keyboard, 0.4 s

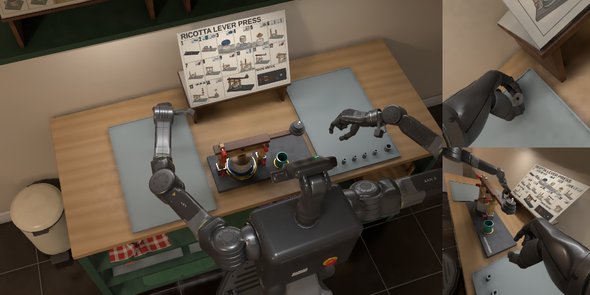R 442 1528 975, -36 93 -12, -82 -25 51, 15, tips 15 26 124, 15 69 125, 7 43 74, -10 41 66, -22 39 60. L -197 1685 1132, 0 100 0, 17 0 -99, 24, tips 15 -26 124, 24 -65 125, 6 -64 125, -10 -41 66, -22 -39 59. Base. Camera 1708, 1 86 51, 100 -1 0

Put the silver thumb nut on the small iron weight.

L> d1 r13 s1 x16 thumb 0 -4 -1 index 0 1 0 middle 0 2 -1 ring 0 0 -4 little 1 -1 -3
